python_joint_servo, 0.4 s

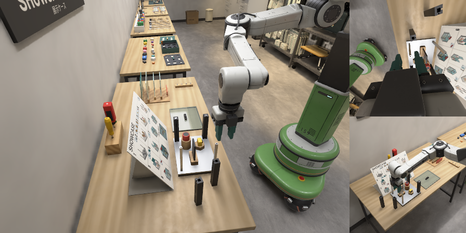R joints 23 85 -100 89 85 -80 -7, 904 149 267, -1 0 -100, 96 -27 -1, 36. Torso joints 593. Base. Camera 1289 566 768, -33 -73 -60, -90 44 -4
arm.servo_j([0.393, 1.484, -1.753, 1.547, 1.491, -1.393, -0.124])
arm.gripper.move(0.036)
torso.move(0.593)
base.move(0.000, 0.000, 0.000)

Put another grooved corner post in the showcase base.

arm.servo_j([0.293, 1.387, -1.808, 1.319, 1.446, -1.297, -0.236])
arm.gripper.move(0.052)
